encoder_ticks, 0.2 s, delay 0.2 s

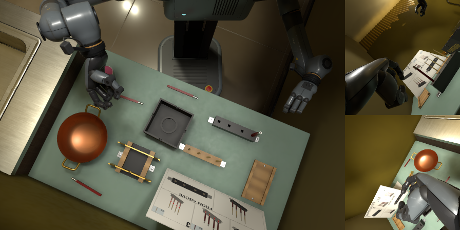R joints -4 61 43 135 -100 88 -40, 441 -264 425, 69 68 -23, 30 -56 -77, 10, tips 17 28 108, 26 65 109, 6 44 75, -13 40 67. L joints -33 17 15 104 -50 54 56, 419 320 123, 79 -31 -52, -34 48 -81, 4, tips 17 -31 107, 25 -60 109, 6 -44 75, -13 -41 67. Torso joints 704. Base. Camera 594 -114 1159, -16 0 -99, 0 100 0
1999,2737,2534,3583,915,3049,1595,10,17,28,108,26,65,109,6,44,75,-13,40,67,1674,2246,2215,3236,1475,2663,2680,4,17,-31,107,25,-60,109,6,-44,75,-13,-41,67,704,0,0,2048

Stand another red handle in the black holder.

2027,2846,2484,3572,931,3145,1807,11,18,27,108,26,65,109,6,45,75,-13,40,67,1620,2296,2228,3285,1483,2560,2865,4,17,-32,107,25,-60,109,6,-44,75,-13,-41,66,704,0,0,2048
